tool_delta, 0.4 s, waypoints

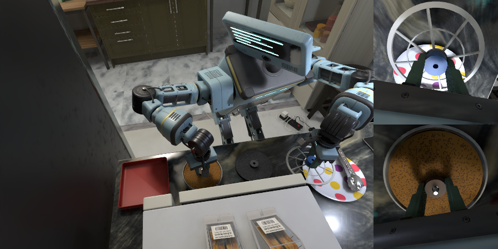R 0 808 440, 0 100 0, -94 0 -34, 33. L 414 722 418, 0 100 0, 10 0 99, 34. Base. Camera 1703, -6 75 66, 100 8 0

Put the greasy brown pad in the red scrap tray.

R500500459500500500492 L500500500500500500490 B500500500
